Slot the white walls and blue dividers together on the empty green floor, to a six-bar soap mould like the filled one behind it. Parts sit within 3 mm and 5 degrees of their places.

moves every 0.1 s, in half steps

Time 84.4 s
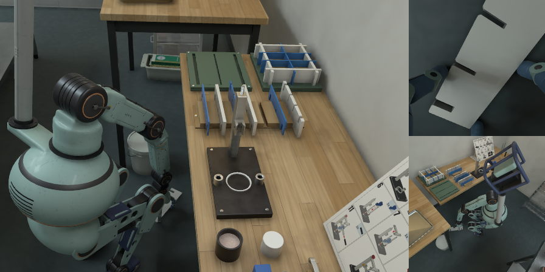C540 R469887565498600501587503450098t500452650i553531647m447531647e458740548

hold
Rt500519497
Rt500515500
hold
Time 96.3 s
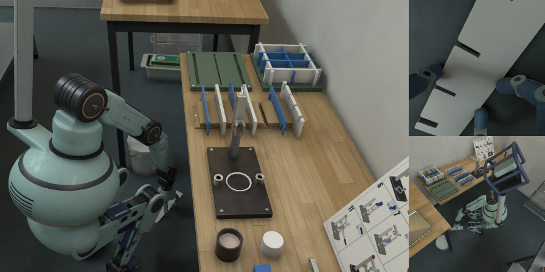C540 R475887571500600500585500448063t500446646i524521643m475521643e455744545

R497504500i502489501m498492501
R497502500
R500500500
R500500500
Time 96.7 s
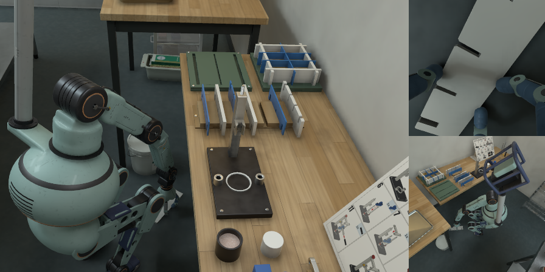C540 R475887571500600500585500448063t500447646i524521644m474521644e456743546

hold
Rt500516499m498492500
R497502500501500502500
hold
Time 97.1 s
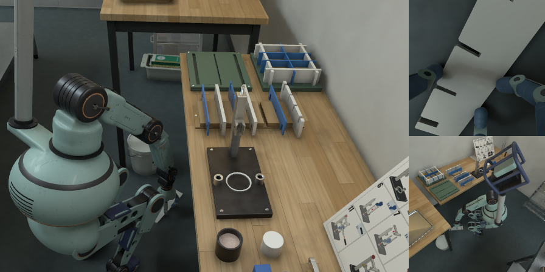C540 R475886571500600501585501448063t500447646i524521644m474521644e456743546

hold
R500500500i502488499m497492501
R500496500
R498490501
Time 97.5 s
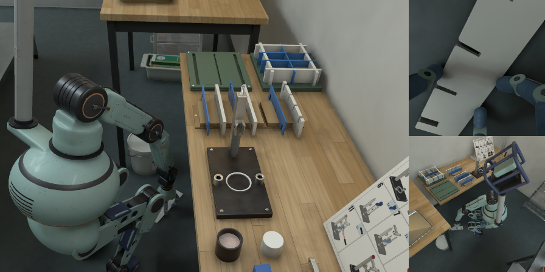C540 R475886571499600500585501448064t500447646i526521645m473521645e457742546

R498486501
R500478500
R500474500m500492499
R500482500i496496498m504492497
